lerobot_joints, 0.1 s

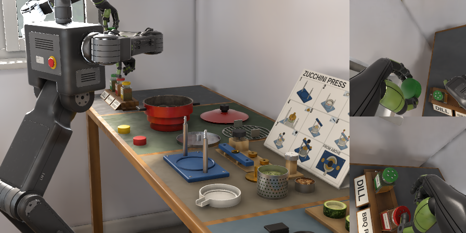R joints 87 -14 -92 72 -126 72 -111, 479 223 111, 0 0 -100, 92 38 0, 29, tips 16 17 106, 16 78 108, 6 43 74, -10 40 66, -21 39 59. L joints 118 61 -88 107 79 -93 57, 485 309 331, 0 0 -100, -97 -25 0, 39, tips 15 -18 124, 24 -72 125, 6 -72 125, -10 -43 56, -22 -42 51. Torso joints 435. Base. Camera -1132 -1718 611, 68 68 -27, 70 -71 -1
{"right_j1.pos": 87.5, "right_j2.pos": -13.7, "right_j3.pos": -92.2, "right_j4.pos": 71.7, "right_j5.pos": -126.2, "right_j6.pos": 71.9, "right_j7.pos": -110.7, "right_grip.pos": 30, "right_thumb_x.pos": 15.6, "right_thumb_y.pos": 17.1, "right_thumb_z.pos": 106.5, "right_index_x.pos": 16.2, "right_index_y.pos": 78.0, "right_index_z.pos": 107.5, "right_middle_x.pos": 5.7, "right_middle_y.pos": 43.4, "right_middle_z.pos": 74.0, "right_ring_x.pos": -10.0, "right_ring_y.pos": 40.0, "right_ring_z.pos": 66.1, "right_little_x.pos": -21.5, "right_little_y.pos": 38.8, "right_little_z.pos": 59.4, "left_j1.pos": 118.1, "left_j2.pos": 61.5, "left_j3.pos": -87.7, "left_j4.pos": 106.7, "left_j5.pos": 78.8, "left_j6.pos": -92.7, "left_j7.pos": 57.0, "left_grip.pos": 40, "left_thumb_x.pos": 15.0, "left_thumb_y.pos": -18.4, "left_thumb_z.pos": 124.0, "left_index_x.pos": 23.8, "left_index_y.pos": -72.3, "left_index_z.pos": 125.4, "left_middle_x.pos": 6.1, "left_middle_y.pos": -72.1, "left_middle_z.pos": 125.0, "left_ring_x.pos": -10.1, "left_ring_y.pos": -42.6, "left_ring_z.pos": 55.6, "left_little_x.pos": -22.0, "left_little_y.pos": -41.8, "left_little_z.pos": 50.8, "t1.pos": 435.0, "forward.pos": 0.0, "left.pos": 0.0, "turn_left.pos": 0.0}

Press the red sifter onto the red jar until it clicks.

{"right_j1.pos": 88.0, "right_j2.pos": -11.8, "right_j3.pos": -92.3, "right_j4.pos": 77.6, "right_j5.pos": -126.8, "right_j6.pos": 74.1, "right_j7.pos": -107.2, "right_grip.pos": 30, "right_thumb_x.pos": 15.5, "right_thumb_y.pos": 16.9, "right_thumb_z.pos": 106.2, "right_index_x.pos": 15.9, "right_index_y.pos": 78.2, "right_index_z.pos": 107.6, "right_middle_x.pos": 5.7, "right_middle_y.pos": 43.4, "right_middle_z.pos": 74.1, "right_ring_x.pos": -10.1, "right_ring_y.pos": 40.6, "right_ring_z.pos": 65.4, "right_little_x.pos": -20.9, "right_little_y.pos": 39.0, "right_little_z.pos": 58.6, "left_j1.pos": 118.1, "left_j2.pos": 61.5, "left_j3.pos": -87.6, "left_j4.pos": 106.8, "left_j5.pos": 78.8, "left_j6.pos": -92.8, "left_j7.pos": 57.1, "left_grip.pos": 25, "left_thumb_x.pos": 16.5, "left_thumb_y.pos": -35.8, "left_thumb_z.pos": 120.2, "left_index_x.pos": 22.6, "left_index_y.pos": -63.6, "left_index_z.pos": 124.1, "left_middle_x.pos": 6.0, "left_middle_y.pos": -64.1, "left_middle_z.pos": 123.0, "left_ring_x.pos": -10.2, "left_ring_y.pos": -42.8, "left_ring_z.pos": 55.3, "left_little_x.pos": -21.5, "left_little_y.pos": -41.8, "left_little_z.pos": 50.8, "t1.pos": 435.0, "forward.pos": 0.0, "left.pos": 0.0, "turn_left.pos": 0.0}
